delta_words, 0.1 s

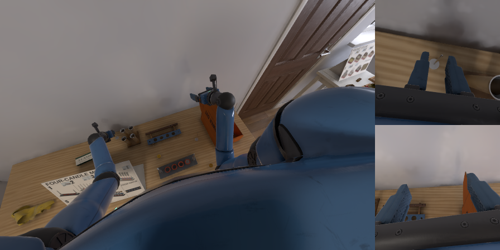R 71 525 506, -39 55 74, 88 0 47, 94. L -570 839 402, -22 80 56, 93 0 37, 30. Base. Camera 1739, 0 87 49, 100 0 0

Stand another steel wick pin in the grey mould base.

R right 0 L right 0 tipaway 0 close 30 B500500500
